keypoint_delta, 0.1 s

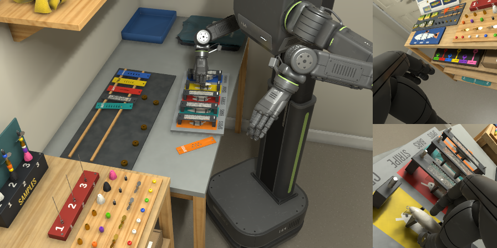R 55 1103 1490, 2 100 -1, -10 -1 -99, 16, tips 12 19 104, 13 59 106, 5 37 62, -8 34 55, -18 33 50. L 193 757 830, 0 100 0, 77 0 64, 81, tips 13 10 103, 18 -89 104, 3 -90 105, -11 -90 102, -24 -88 86. Base. Camera 1963, -1 67 74, 100 2 0

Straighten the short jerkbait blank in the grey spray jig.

R503498492496498509497502518t500500500i500500500m500500500r500500500l500500500 L500500500500500500500500500 B500500500
